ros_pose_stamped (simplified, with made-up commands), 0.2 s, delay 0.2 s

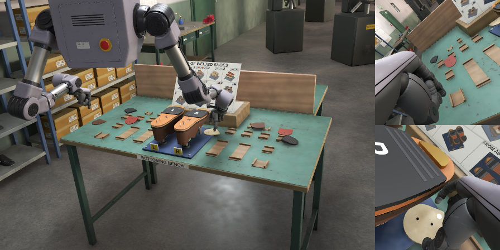R 496 -338 36, -7 18 -98, 95 31 -1, 45, tips 15 6 121, 24 87 122, 5 44 74, -11 40 66, -27 38 60. L 306 288 220, 16 0 -99, -97 18 -15, 0, tips 21 -44 80, 20 -47 125, 5 -44 75, -11 -40 66, -27 -38 60. Base. Camera -1281 -614 837, 89 21 -40, 20 -98 -7
right_pose: {position: {x: 0.4959, y: -0.3376, z: 0.0358}, orientation: {x: -0.586, y: -0.804, z: -0.052, w: 0.082}}
right_gripper: {position: 0.0447}
right_thumb: {thumb_x: 0.0148, thumb_y: 0.0056, thumb_z: 0.1213}
right_index: {index_x: 0.0242, index_y: 0.0870, index_z: 0.1222}
right_middle: {middle_x: 0.0050, middle_y: 0.0437, middle_z: 0.0744}
right_ring: {ring_x: -0.0113, ring_y: 0.0402, ring_z: 0.0662}
right_little: {little_x: -0.0270, little_y: 0.0376, little_z: 0.0599}
left_pose: {position: {x: 0.3064, y: 0.2880, z: 0.2198}, orientation: {x: -0.638, y: 0.766, z: -0.049, w: 0.060}}
left_gripper: {position: 0.0000}
left_thumb: {thumb_x: 0.0210, thumb_y: -0.0441, thumb_z: 0.0805}
left_index: {index_x: 0.0204, index_y: -0.0470, index_z: 0.1245}
left_middle: {middle_x: 0.0050, middle_y: -0.0438, middle_z: 0.0746}
left_ring: {ring_x: -0.0113, ring_y: -0.0400, ring_z: 0.0658}
left_little: {little_x: -0.0270, little_y: -0.0377, little_z: 0.0598}
base: {forward: 0.0000, left: 0.0000, turn_left: 0.000}

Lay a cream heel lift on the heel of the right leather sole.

right_pose: {position: {x: 0.4937, y: -0.3326, z: 0.0100}, orientation: {x: -0.586, y: -0.804, z: -0.052, w: 0.081}}
right_gripper: {position: 0.0444}
right_thumb: {thumb_x: 0.0149, thumb_y: 0.0055, thumb_z: 0.1213}
right_index: {index_x: 0.0239, index_y: 0.0869, index_z: 0.1222}
right_middle: {middle_x: 0.0050, middle_y: 0.0437, middle_z: 0.0749}
right_ring: {ring_x: -0.0113, ring_y: 0.0402, ring_z: 0.0667}
right_little: {little_x: -0.0270, little_y: 0.0376, little_z: 0.0602}
left_pose: {position: {x: 0.3064, y: 0.2880, z: 0.2199}, orientation: {x: -0.638, y: 0.766, z: -0.049, w: 0.060}}
left_thumb: {thumb_x: 0.0215, thumb_y: -0.0439, thumb_z: 0.0799}
left_index: {index_x: 0.0204, index_y: -0.0476, index_z: 0.1248}
left_middle: {middle_x: 0.0050, middle_y: -0.0438, middle_z: 0.0745}
left_ring: {ring_x: -0.0112, ring_y: -0.0401, ring_z: 0.0656}
left_little: {little_x: -0.0270, little_y: -0.0377, little_z: 0.0597}
base: {forward: 0.0000, left: -0.0002, turn_left: 0.000}
